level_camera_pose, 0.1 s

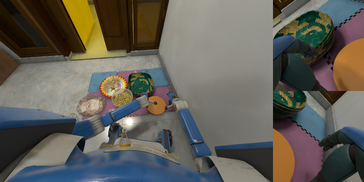R 290 730 394, 4 98 20, 4 -20 98, 96, tips 15 -12 123, 21 106 124, 4 106 125. L 88 731 391, 20 98 1, 6 0 -100, 96, tips 15 12 123, 21 -106 124, 4 -106 125. Base. Camera 835, 0 83 56, 100 0 0
R573682349504598520504480598096t500500500i500500500m500500500 L522683348520598501506500400096t500500500i500500500m500500500 B500500500

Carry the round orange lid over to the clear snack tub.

R573692349505600508503491600096 L522692348504600500506500400096
